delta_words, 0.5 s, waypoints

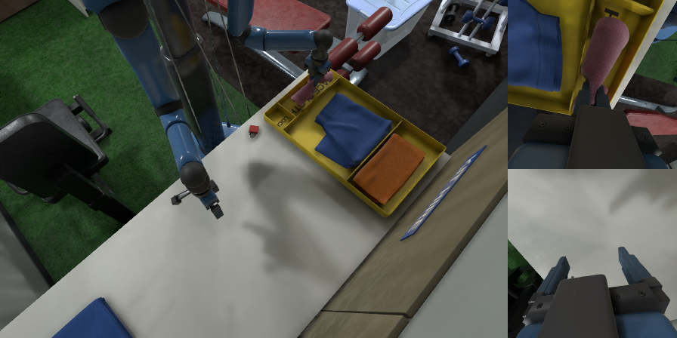R -192 1047 335, 7 99 -8, 59 -10 -80, 94. L 218 1092 899, 0 100 0, -77 0 64, 14. Base. Camera 1206, -4 91 41, 100 4 0

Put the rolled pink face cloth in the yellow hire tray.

R right 0 tipaway 0 L left 4 down 19 away 4 tipaway 2 cw 1 tipleft 2 close 4 B500500500
